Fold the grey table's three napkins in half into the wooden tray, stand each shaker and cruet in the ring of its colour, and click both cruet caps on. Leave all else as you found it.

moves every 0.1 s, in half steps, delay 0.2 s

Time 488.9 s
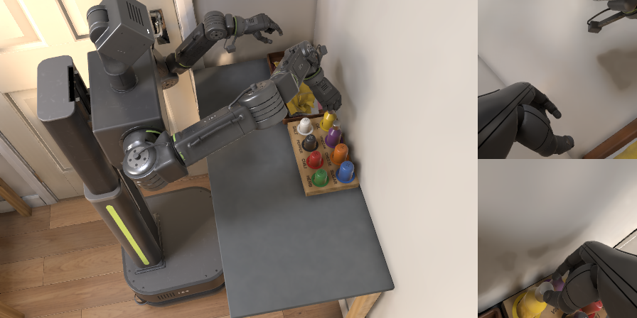C559 R555794471517598511564498423014t512522604i513559606m505537559r492534553l482534546e502726419 L513779530561579512423562485017t512481605i513439606m505464562r492466555l482467550e416812524

Rr500500501l500500501
Rl500500501
Rt500501500i500499500l500500501
Rl500500501
hold
Rl500500501
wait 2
R498500498
R498504500e497502510
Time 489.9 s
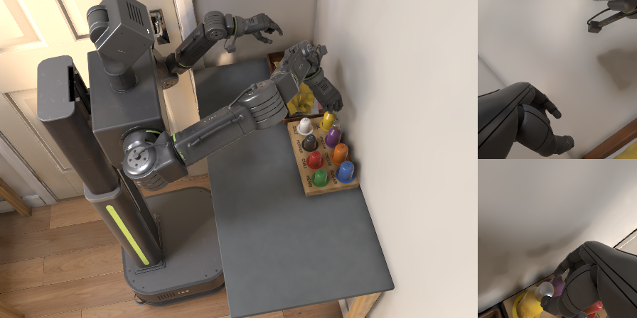C559 R555794471517598511564498423019t512518604i513561605m505536563r492534555l482533550e502726419 L513779530561579512423562485017t512481605i513439606m505464562r492466555l482467550e416812524

R498508502
R498510502
R498512500
R498514498
R498514498
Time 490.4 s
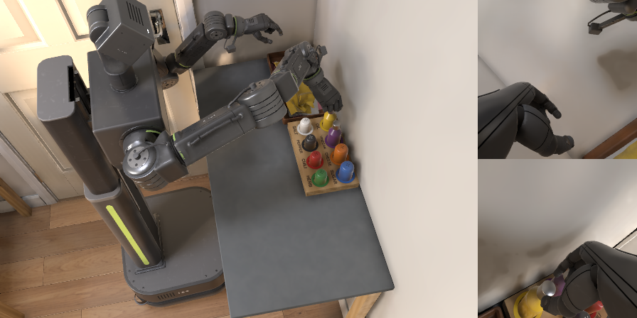C559 R555795471517598512564498423019t512518604i513561605m505536563r492534555l482533550e502726420 L513779530561579512423562485017t512481605i513439606m505464562r492466555l482467550e416812524

R498514498
R498512498
R498512498
R498510498e504518498
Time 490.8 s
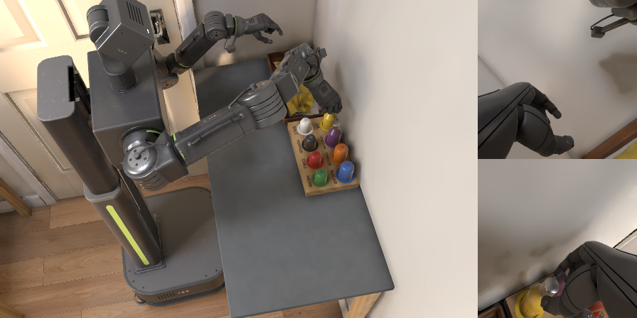C559 R555797471517598511564498423019t512518604i513561605m505536563r492534555l482533550e502727421 L513779530561579512423562485017t512481605i513439606m505464562r492466555l482467550e416812524

hold
hold
hold
hold
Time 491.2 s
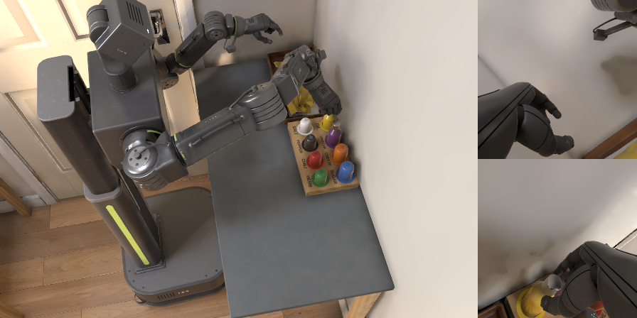C559 R555799471517598511564498423019t512518604i513561605m505536563r492534555l482533550e503729420 L513779530561579512423562485017t512481605i513439606m505464562r492466555l482467550e416812524

Rt500504500i500495500
hold
Rt500504500i500495500
Rt500504500i500495500
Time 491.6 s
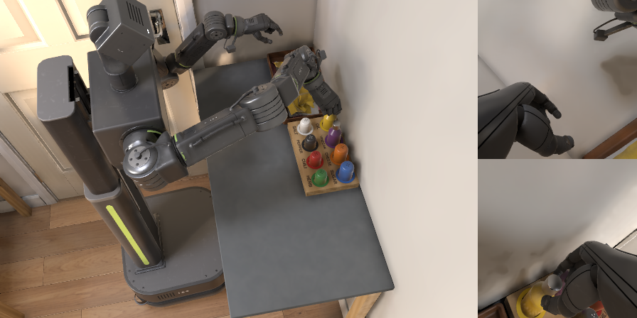C559 R555799471517598511564498423016t512519604i513559606m505536563r492534555l482533550e503730420 L513779530561579512423562485017t512481605i513439606m505464562r492466555l482467550e416812524

Ri500495500
Rt500503500i500494500
Rt500502500i500496499
Rt501507498i501492497m500500498r500500499l501500499
Rt501513496i502488495m500500497r500500497l501500498
